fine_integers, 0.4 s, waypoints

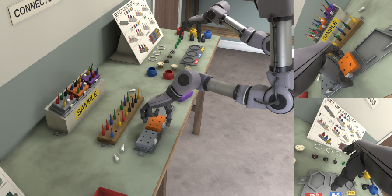R 514 -233 142, 23 0 -97, 97 -10 23, 96, tips 15 -12 123, 26 105 124, 5 106 125, -16 106 122, -40 102 103. L 336 367 29, -6 22 -97, -97 -24 0, 79, tips 15 0 124, 25 -94 125, 5 -93 125, -11 -41 63, -27 -38 58. Base. Camera -176 1173 786, 47 -68 -56, -82 -57 0
51386,-23276,14166,22034,20017,2570,9600,1503,-1206,12306,2592,10543,12444,500,10634,12532,-1610,10619,12174,-3972,10202,10318,33604,36658,2931,-23517,18395,2769,7864,1501,29,12424,2478,-9375,12540,500,-9296,12546,-1148,-4124,6263,-2714,-3787,5754,0,0,0

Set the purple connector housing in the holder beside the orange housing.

51384,-23276,14166,22034,20018,2570,9600,1499,-1201,12307,2591,10539,12445,500,10631,12533,-1610,10615,12175,-3972,10200,10320,33618,36659,3744,-23513,18394,2766,7705,1501,-45,12426,2490,-9338,12541,500,-9290,12543,-1144,-3997,6557,-2714,-3777,5896,2,-3,0
